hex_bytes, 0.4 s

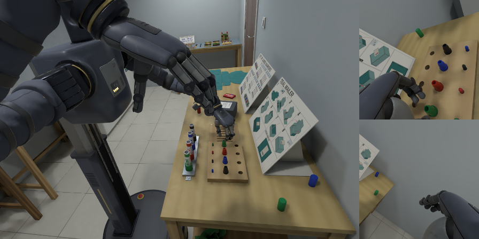R -32 138 279, 0 100 0, 99 0 -12, 96, tips 15 -12 123, 21 106 124, 4 106 125, -13 107 122, -28 104 102. L 136 578 748, 0 100 0, -59 0 81, 30, tips 15 -25 124, 24 -69 125, 6 -70 125, -10 -40 66, -21 -39 60. Base. Camera 657, -7 52 85, 99 13 0

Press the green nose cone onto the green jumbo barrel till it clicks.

8008008008008008000008008008008008008008008008008008008008008008008057FD980800800800C6A7FE7BD800800834800800834800800800800800800800800800800
